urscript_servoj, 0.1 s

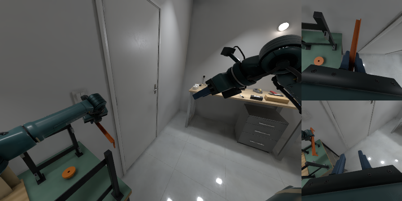R joints 67 79 -18 127 -91 91 31, 406 -327 449, 75 14 -65, 21 -98 2, 40. L joints 87 13 -81 63 -136 86 76, 687 129 247, 58 29 -76, 45 -89 0, 15. Torso joints 473. Base. Head -18 23. Camera 118 -29 578, 88 -29 -38, -31 -95 0
servoj([1.1744, 1.3870, -0.3147, 2.2172, -1.5950, 1.5891, 0.5497]) # right
rq_move(163) # right
servoj([1.5177, 0.2341, -1.4113, 1.1046, -2.3693, 1.4943, 1.3186]) # left
rq_move(220) # left
set_torso([0.473])
set_base([0.000, 0.000, 0.0000])
set_head([-0.3170, 0.3941])

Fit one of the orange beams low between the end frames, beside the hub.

servoj([1.1740, 1.3878, -0.3143, 2.2180, -1.5946, 1.5885, 0.5500]) # right
servoj([1.4587, 0.2413, -1.4348, 1.1430, -2.4106, 1.5744, 1.4959]) # left
rq_move(254) # left
set_base([0.000, 0.000, -0.0002])
